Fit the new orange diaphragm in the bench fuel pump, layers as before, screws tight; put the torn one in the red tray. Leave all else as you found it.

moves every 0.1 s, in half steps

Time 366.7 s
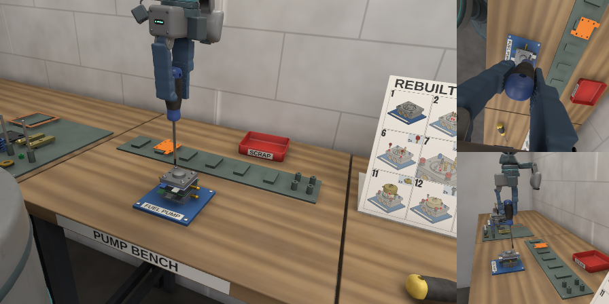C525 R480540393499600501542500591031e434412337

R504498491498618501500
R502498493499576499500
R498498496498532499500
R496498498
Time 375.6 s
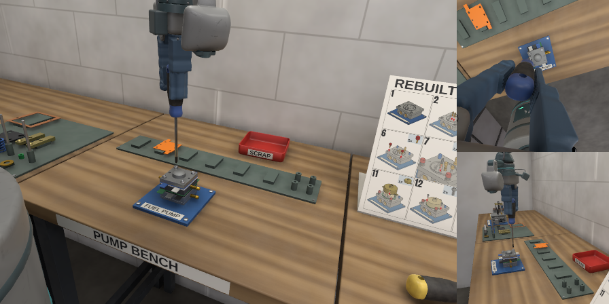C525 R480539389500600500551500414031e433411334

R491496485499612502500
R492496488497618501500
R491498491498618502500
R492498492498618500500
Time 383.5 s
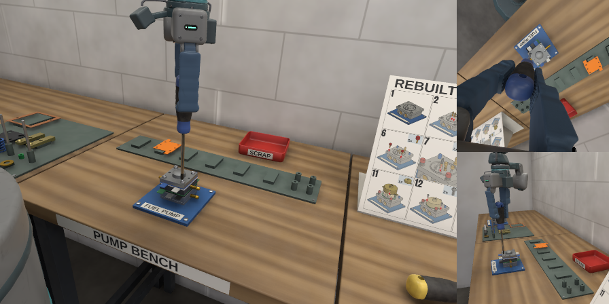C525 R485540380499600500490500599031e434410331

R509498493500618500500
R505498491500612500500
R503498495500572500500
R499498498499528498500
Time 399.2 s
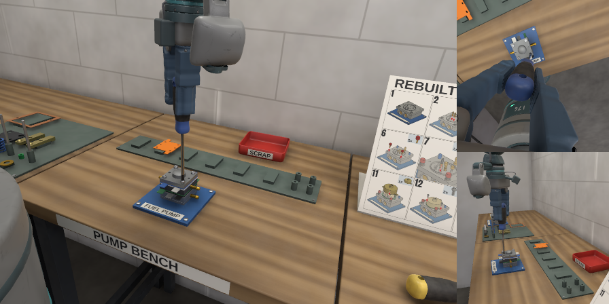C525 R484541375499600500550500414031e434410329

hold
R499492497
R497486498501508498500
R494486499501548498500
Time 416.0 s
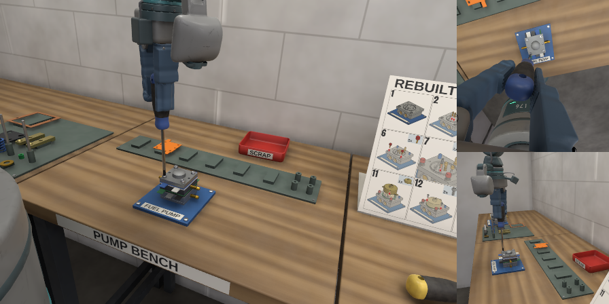C525 R475541379499600500560500420031e430409329

R498486499501508498500
R494486498501550498500
R490492497500596500500
R488498497499622502500
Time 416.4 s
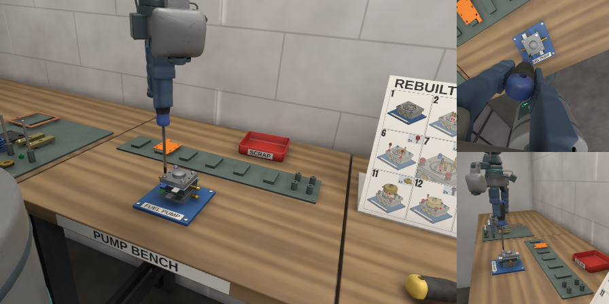C525 R475540379500600500540500409031e428408328

R489498503497626501500
R487498505498626502500
R489496508500624500500
R492496507500626500500
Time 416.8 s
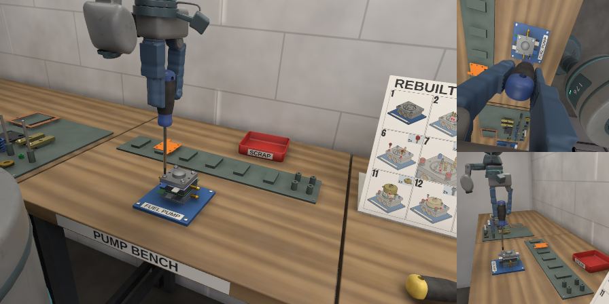C525 R472540380500600500445500417031e428408328

R495496508500626500500
R497498509500626503500
R499498509499626502500
R502498507500626500500
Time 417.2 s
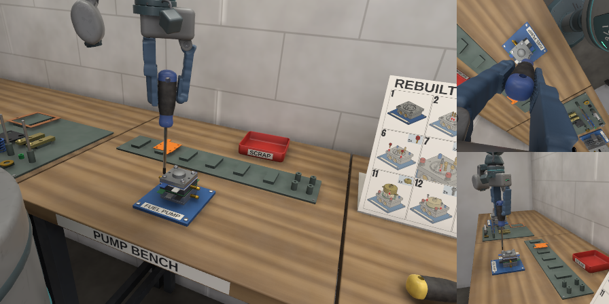C525 R472540382499600500400499491031e428409329

R503498508500626500500
R505496505500626500500
R508496504500626500500
R508498502500626500500
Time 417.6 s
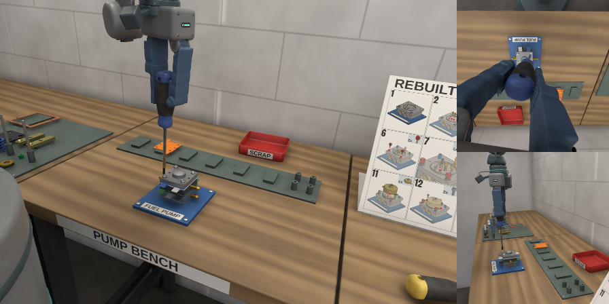C525 R473540384500600500431500572031e429409330

R508498500500628500500
R509498496500628500500
R508496494498626499500
R507496493498626500500
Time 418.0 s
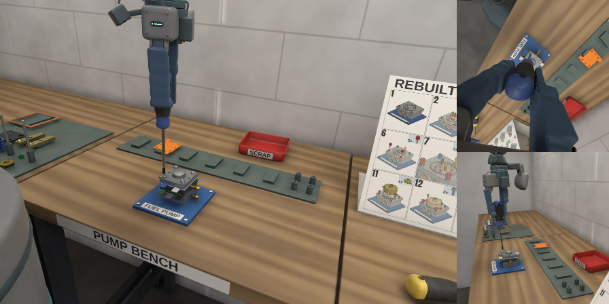C525 R476540383500600500514500599031e430409330

R507498491498626500500
R505498490500626500500
R502498489500618500500
R500496492499576499500
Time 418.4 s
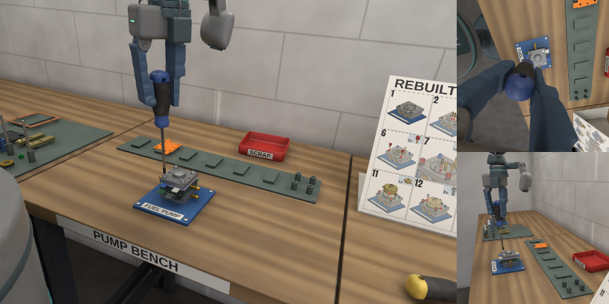C525 R477540382500600500585500553031e430409330

R499498494498530499500
hold
R496498498500502500500
hold
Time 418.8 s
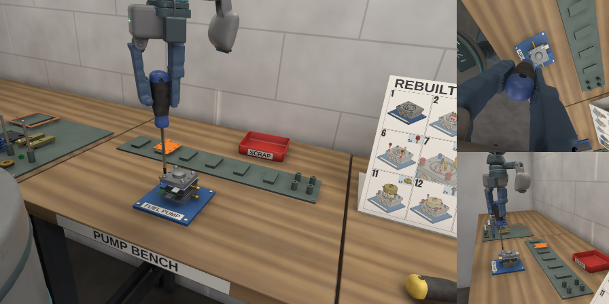C525 R477540381500600500591500540031e430409330

hold
R497498501
R497500501
R497506501
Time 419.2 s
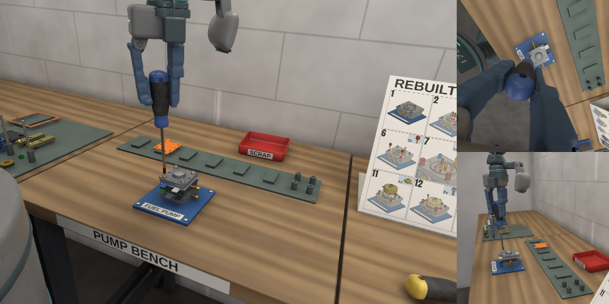C525 R477540382500600500592500540031e430409330

R498510499500492500500
R497506503502450501500
R497502507502404501500
R493500507503378499500
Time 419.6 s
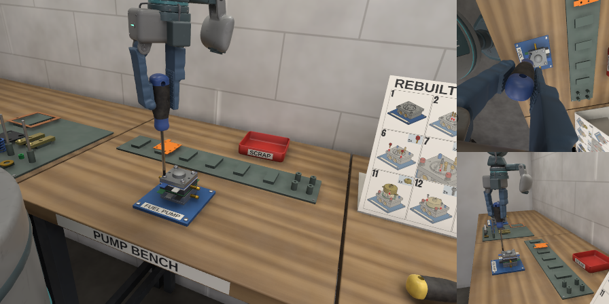C525 R477541382500600500580500559031e431410331

R492500509503374500500
R490500507502374499500
R489500504502372499500
R488500502502372500500
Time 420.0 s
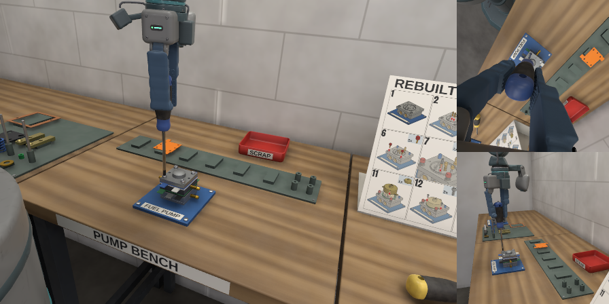C525 R475541384500600500493500600031e431410332

R486500499502372500500
R486500498502372501500
R487500495503372499500
R488500492501372499500
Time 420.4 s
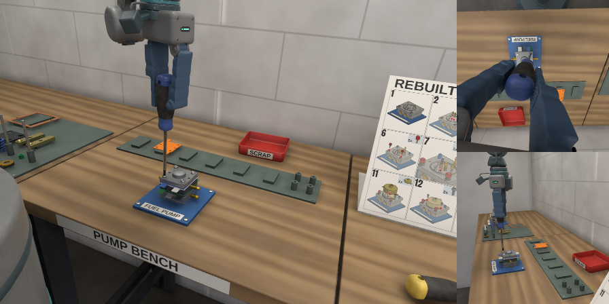C525 R473541384500600500418500557031e430409331

R490502490502372499500
R494502490500372500500
R496502488500374500500
R497502488500374500500
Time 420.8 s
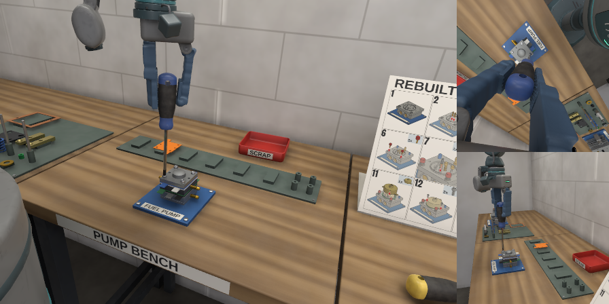C525 R472541382499600500404499471031e429409330

R500502485503372499500
R504502486501372498500
R505502488501372499500
R506502491501372497500
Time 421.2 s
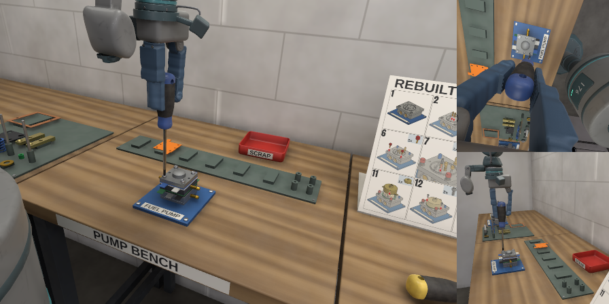C525 R473541380499600500463500407031e429409329

R508502493501372497500
R509502495502374498500
R510502497502382498500
R506502500501422496500
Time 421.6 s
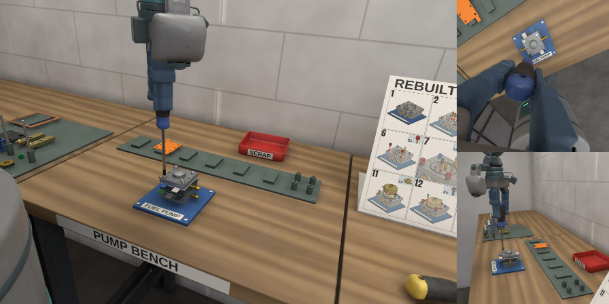C525 R475541379498600500548501412031e430409329

hold
hold
R500502497501500498500
hold
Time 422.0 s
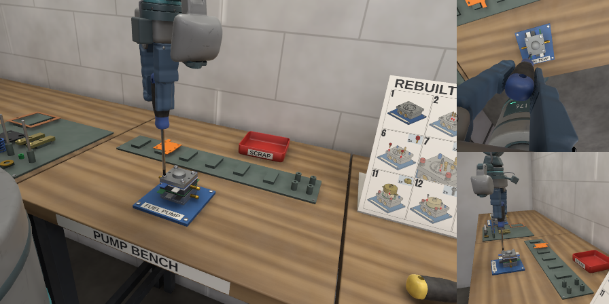C525 R475541379499600500560500420031e430409329

hold
R498494499
R498488499500508497500
R494486498500550500500
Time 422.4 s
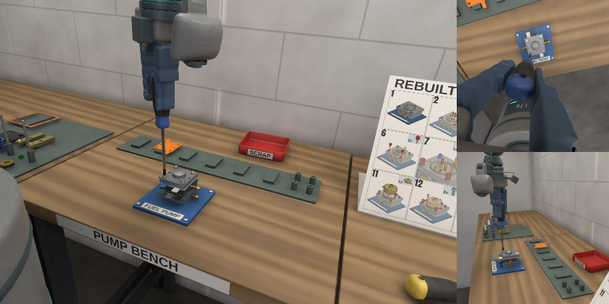C525 R475541379500600500558500419031e429409328

R490492497500596500500
R487496499500620500500
R487498502497624501500
R489496505498626502500
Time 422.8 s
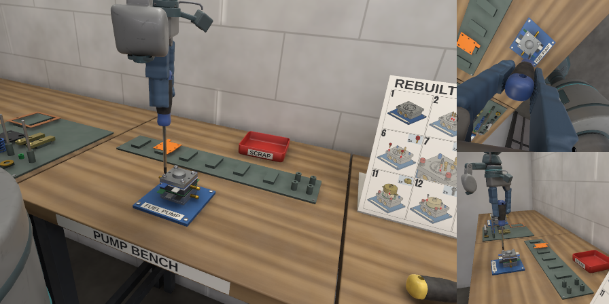C525 R473540379500600500486500401031e428408328

R491498507500626502500
R492498507500626500500
R493498507500626500500
R497496509499626501500
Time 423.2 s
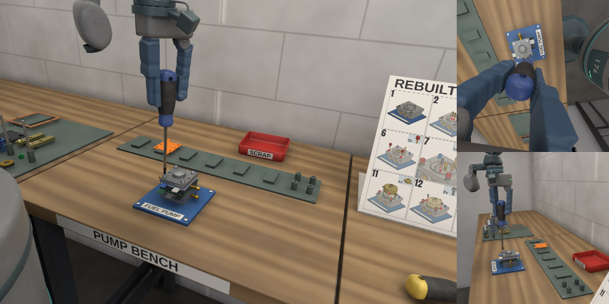C525 R472540381500600500414500449031e428408328

R499498509499626502500
R501498509499626502500
R503498508500626500500
R507496505500626500500
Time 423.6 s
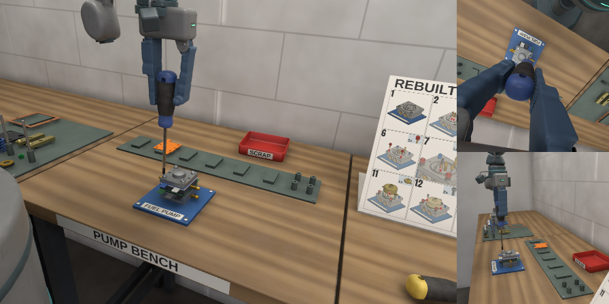C525 R472540383499600500406499535031e429409330

R508496504500626500500
R508496502500626500500
R508498500500628500500
R509498496500628500500
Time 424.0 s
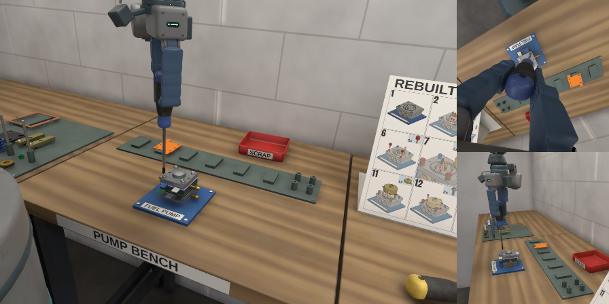C525 R475540384499600500469500595031e430409330

R508498494498626499500
R509496493498626500500
R507496491498626500500
R504498488500626500500
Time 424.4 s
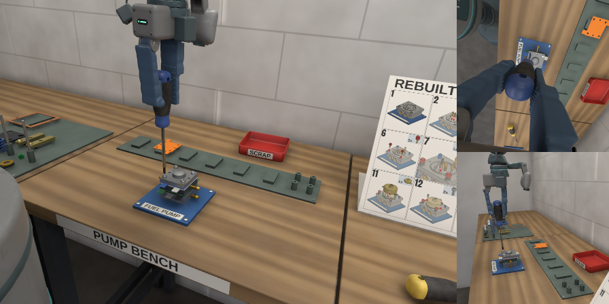C525 R477540383500600500556500583031e430409330

R501498487500618500500
R500498492500576500500
R498498496498530499500
R498498499498506499500
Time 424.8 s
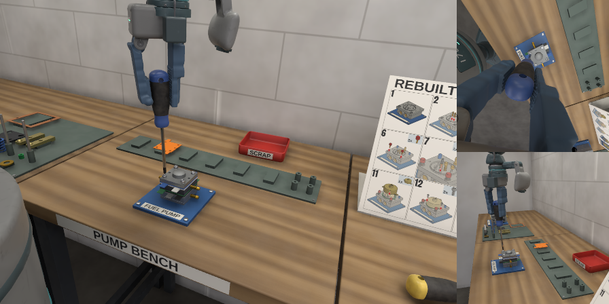C525 R477540381500600500591500541031e430409330

hold
hold
hold
R496498498
R496500500
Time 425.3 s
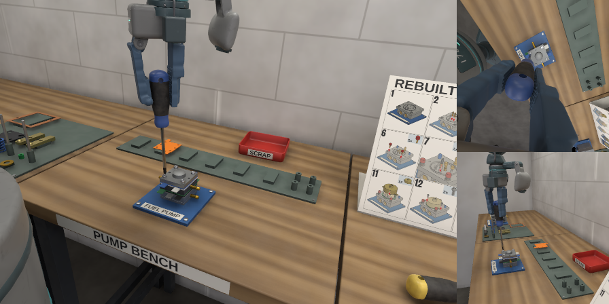C525 R477540381500600500592500540031e430409330

R496504500
R496510498500492500500
R497508501502450501500
R495502506502406501500
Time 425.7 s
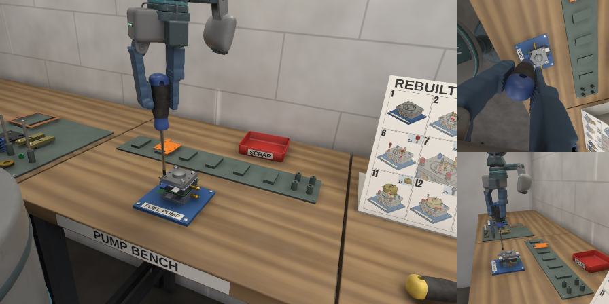C525 R477541382500600500580500560031e431410331

R495502509500380500500
R492500509501374499500
R490500507502372499500
R489500504502372499500
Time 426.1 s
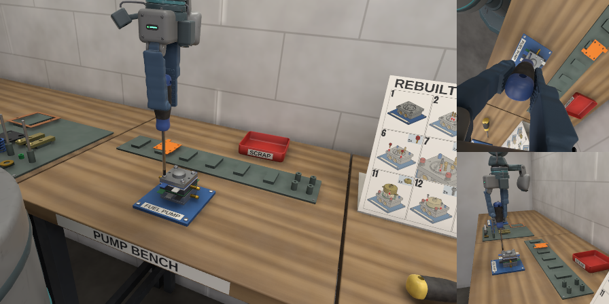C525 R475541384500600500505500600031e431410332

R488500502502372500500
R488500499502372500500
R489500496502374501500
R489502496503374499500
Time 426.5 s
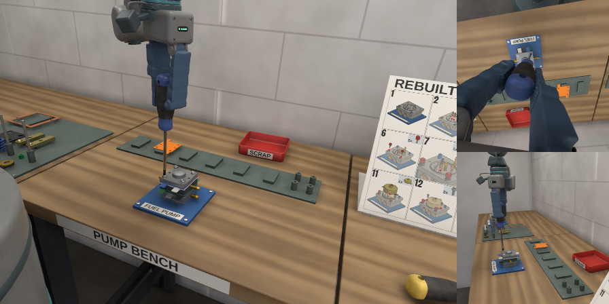C525 R473541384500600500425500566031e430410331

R488502492501372499500
R489502491502372499500
R492502490502372499500
R496502488500374500500
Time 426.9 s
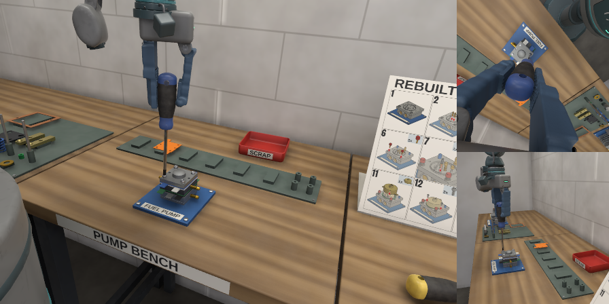C525 R472541382500600500402500482031e429409330

R497502488500374500500
R500502487502372499500
R502502488501372498500
R505502488501372499500
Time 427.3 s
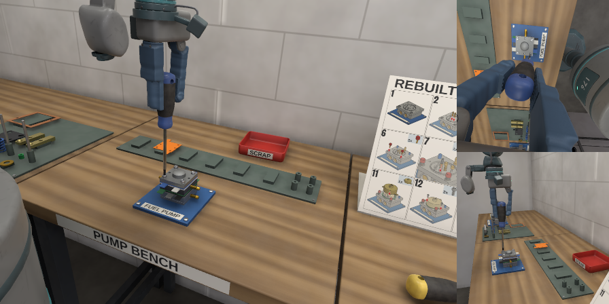C525 R472541380499600500453500412031e429409329

R506502491501374497500
R508502493501374497500
R509502495502374498500
R508502497502380498500
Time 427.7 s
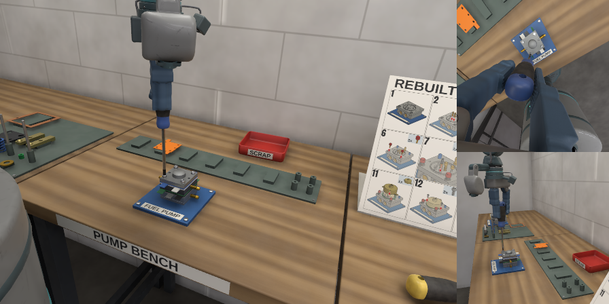C525 R474541379499600500539500408031e429409329

R504502499501422496500
R500502500501468498500
hold
hold
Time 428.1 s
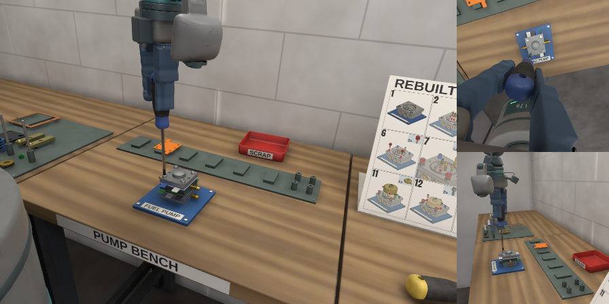C525 R475541379499600500560500420031e430409329

R498494499
R498488499501508498500
R494486498501548498500
R490492497500590500500
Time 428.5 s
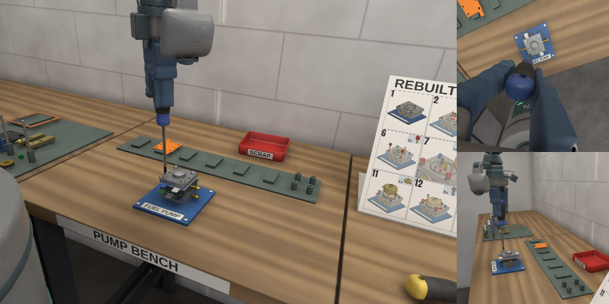C525 R475540379500600500549500413031e428409328

R489496498499614502500
R490498503499618502500
R489498505498618502500
R490498505498616502500
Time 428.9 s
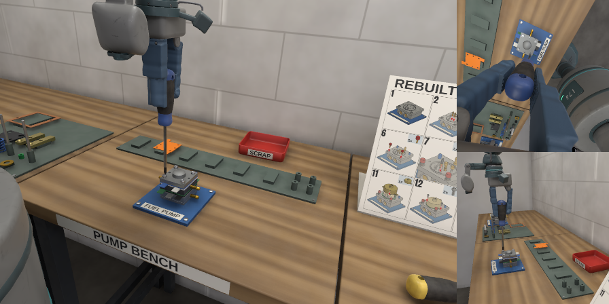C525 R473540380499600500460500408031e428408328

R494496506498618501500
R495496507500618500500
R497498508500618500500
R498498509500618500500
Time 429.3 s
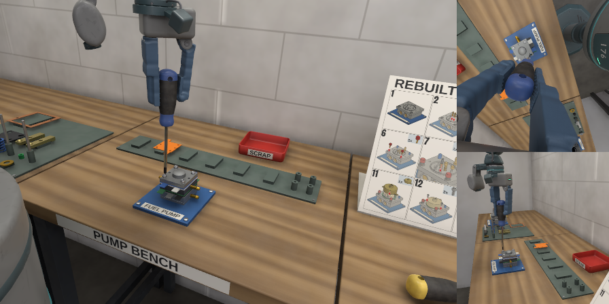C525 R472540381500600500409500459031e428409328

R500498509499618502500
R502496509500618502500
R506496506500620500500
R507496505500620500500
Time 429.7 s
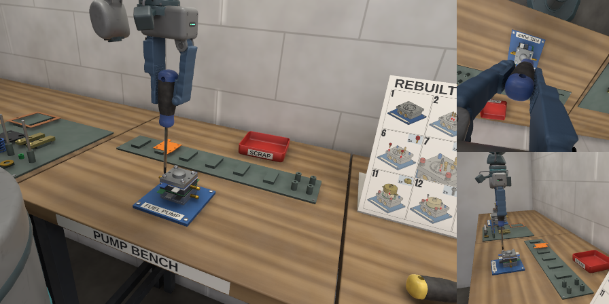C525 R473540384500600500414500550031e429409330

R505498502500618500500
R506498501500610500500
R504498501500572500500
hold
